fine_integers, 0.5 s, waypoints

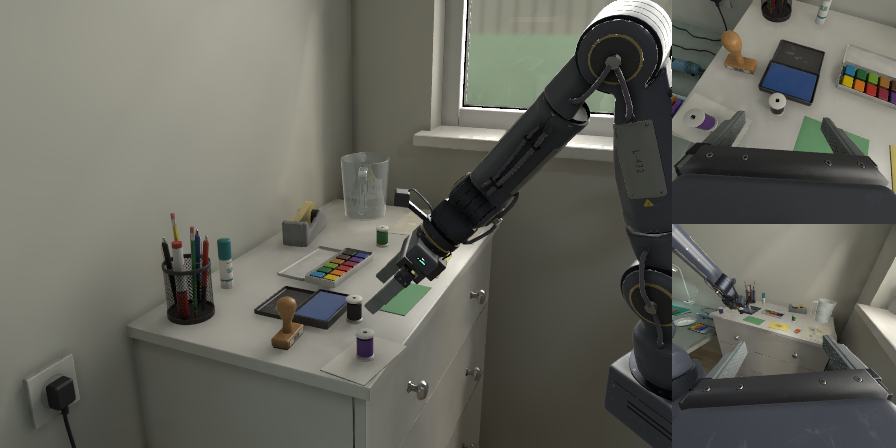R 321 -99 232, 46 87 -16, 88 -43 20, 110. L 347 522 57, 35 58 -73, 86 -51 0, 110. Camera -562 899 514, 90 -30 -33, -32 -95 -2
32135,-9897,23183,-16365,-12243,-15736,11000,34715,52245,5655,-22860,-12985,-8954,11000

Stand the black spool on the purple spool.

32161,-9867,23178,-16359,-12245,-15742,11000,35724,56480,3828,-22851,-12980,-8965,11000
